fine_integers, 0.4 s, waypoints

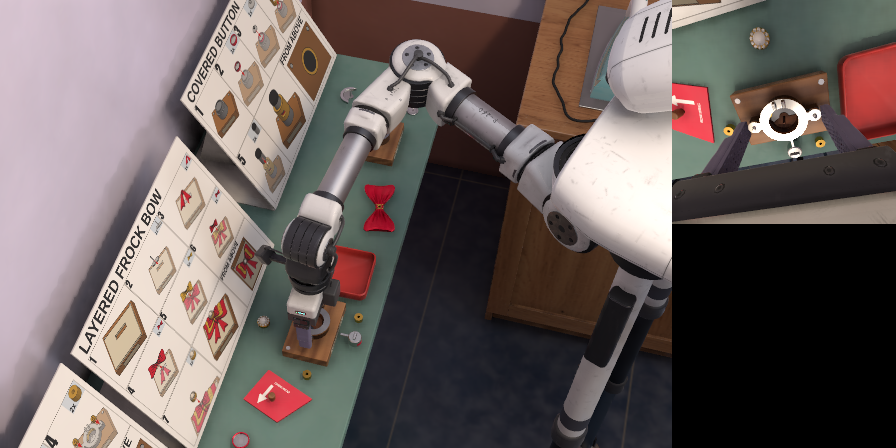R 554 299 50, 0 0 -100, 34 -94 0, 86. Base. Camera -22 979 1550, 36 -46 -81, -81 -59 -2
55367,29897,4951,30915,5376,-57,8571,0,0,0

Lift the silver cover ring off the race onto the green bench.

53038,31462,6720,30912,5375,-62,7211,-14,1,0
